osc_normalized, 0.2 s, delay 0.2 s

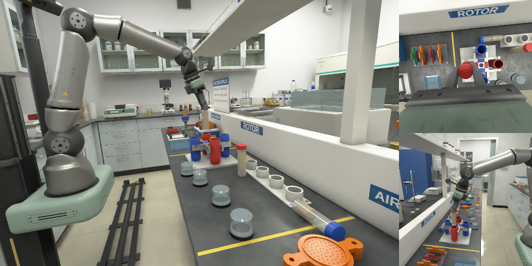R 559 97 222, 35 0 -94, 0 -100 0, 33. Camera 342 -735 283, 22 96 -20, 97 -23 -5

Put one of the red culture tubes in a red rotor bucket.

[0.001, 0.001, -0.102, 0.000, 0.000, 0.000, 0.51]
